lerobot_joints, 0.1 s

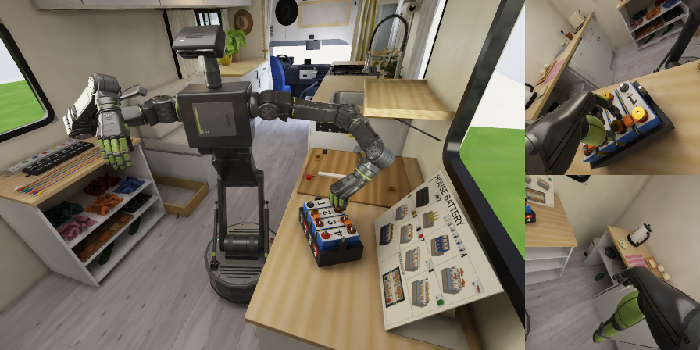R joints 86 63 -46 129 -92 95 -139, 381 -210 382, 0 -1 -100, 92 39 0, 96, tips 15 -12 123, 21 106 124, 4 106 125, -13 107 122, -28 104 102. L joints -19 80 15 88 117 -81 -87, 342 473 137, 1 0 -100, -22 97 0, 2, tips 1 -34 124, 29 -59 126, 6 -45 70, -10 -41 62, -22 -40 56. Torso joints 457. Base. Camera 1005 282 726, -82 -10 -56, -7 100 -7
{"right_j1.pos": 85.8, "right_j2.pos": 62.5, "right_j3.pos": -46.4, "right_j4.pos": 129.0, "right_j5.pos": -91.8, "right_j6.pos": 95.1, "right_j7.pos": -139.2, "right_grip.pos": 100, "right_thumb_x.pos": 15.0, "right_thumb_y.pos": -12.1, "right_thumb_z.pos": 123.1, "right_index_x.pos": 21.1, "right_index_y.pos": 105.7, "right_index_z.pos": 124.2, "right_middle_x.pos": 4.0, "right_middle_y.pos": 106.3, "right_middle_z.pos": 125.3, "right_ring_x.pos": -12.5, "right_ring_y.pos": 106.7, "right_ring_z.pos": 121.6, "right_little_x.pos": -28.1, "right_little_y.pos": 104.4, "right_little_z.pos": 102.2, "left_j1.pos": -19.3, "left_j2.pos": 79.6, "left_j3.pos": 15.3, "left_j4.pos": 87.7, "left_j5.pos": 117.5, "left_j6.pos": -81.1, "left_j7.pos": -86.7, "left_grip.pos": 3, "left_thumb_x.pos": 1.1, "left_thumb_y.pos": -34.4, "left_thumb_z.pos": 124.1, "left_index_x.pos": 29.4, "left_index_y.pos": -59.0, "left_index_z.pos": 125.7, "left_middle_x.pos": 6.4, "left_middle_y.pos": -44.6, "left_middle_z.pos": 69.9, "left_ring_x.pos": -9.7, "left_ring_y.pos": -41.4, "left_ring_z.pos": 62.3, "left_little_x.pos": -22.0, "left_little_y.pos": -40.4, "left_little_z.pos": 55.8, "t1.pos": 457.5, "forward.pos": 0.0, "left.pos": 0.0, "turn_left.pos": 0.0}

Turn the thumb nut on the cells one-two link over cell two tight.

{"right_j1.pos": 85.9, "right_j2.pos": 62.5, "right_j3.pos": -46.4, "right_j4.pos": 129.0, "right_j5.pos": -91.7, "right_j6.pos": 95.1, "right_j7.pos": -139.1, "right_grip.pos": 100, "right_thumb_x.pos": 14.9, "right_thumb_y.pos": -12.0, "right_thumb_z.pos": 123.1, "right_index_x.pos": 21.1, "right_index_y.pos": 105.6, "right_index_z.pos": 124.2, "right_middle_x.pos": 3.9, "right_middle_y.pos": 106.3, "right_middle_z.pos": 125.3, "right_ring_x.pos": -12.6, "right_ring_y.pos": 106.7, "right_ring_z.pos": 121.6, "right_little_x.pos": -28.2, "right_little_y.pos": 104.3, "right_little_z.pos": 102.2, "left_j1.pos": -19.4, "left_j2.pos": 79.5, "left_j3.pos": 15.5, "left_j4.pos": 87.7, "left_j5.pos": 117.3, "left_j6.pos": -81.2, "left_j7.pos": -86.8, "left_grip.pos": 9, "left_thumb_x.pos": 3.5, "left_thumb_y.pos": -28.7, "left_thumb_z.pos": 124.2, "left_index_x.pos": 26.3, "left_index_y.pos": -63.5, "left_index_z.pos": 125.8, "left_middle_x.pos": 6.4, "left_middle_y.pos": -44.6, "left_middle_z.pos": 69.6, "left_ring_x.pos": -9.7, "left_ring_y.pos": -41.3, "left_ring_z.pos": 62.0, "left_little_x.pos": -21.8, "left_little_y.pos": -40.4, "left_little_z.pos": 55.9, "t1.pos": 457.5, "forward.pos": -0.1, "left.pos": 0.0, "turn_left.pos": 0.0}
